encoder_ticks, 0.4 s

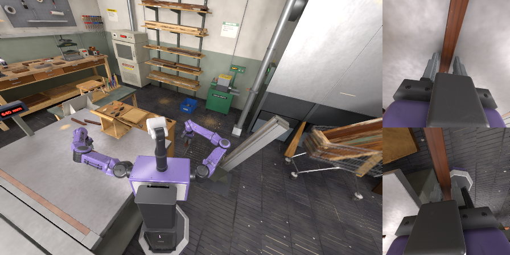R joints 99 44 88 102 60 113 -134, 501 -160 172, 0 0 -100, -43 -90 0, 24. L joints 130 78 26 53 -42 -90 -118, 408 726 76, 0 1 -100, -92 38 0, 37. Torso joints 741. Base. Camera -423 -107 1115, 77 -6 -64, 0 -100 10
3173,2550,3049,3203,2730,3337,520,24,3530,2930,2343,2647,1571,1023,705,37,741,0,0,2048

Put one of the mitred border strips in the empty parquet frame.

3174,2550,3049,3204,2730,3337,520,15,3527,2929,2344,2645,1572,1023,704,14,741,0,0,2048
